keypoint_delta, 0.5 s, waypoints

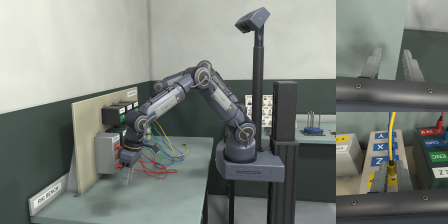R -139 345 1831, -35 94 7, -19 0 -98, 14. L -160 412 980, -21 98 4, -20 0 -98, 34. Base. Camera 574, 0 16 99, 100 2 0

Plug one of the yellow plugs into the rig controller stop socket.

R478499504497500487502500514 L501500500 B500500500
